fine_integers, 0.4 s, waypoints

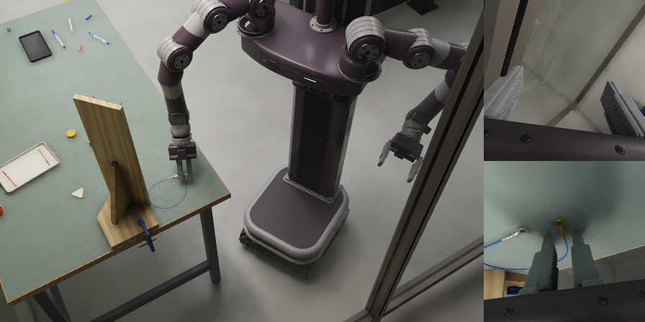R 449 -238 22, 45 36 -82, -62 79 1, 21. L 160 404 197, 99 11 -7, 12 -95 27, 94. Base. Camera 1260 586 1575, -50 -35 -79, -55 83 -3
44920,-23758,2160,-8307,24135,2690,2070,15977,40419,19706,21772,4219,20575,9400,0,0,0

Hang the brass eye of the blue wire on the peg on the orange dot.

44795,-23814,1274,-8292,24136,2639,2071,15881,40444,19710,21772,4203,20592,9400,1,8,0
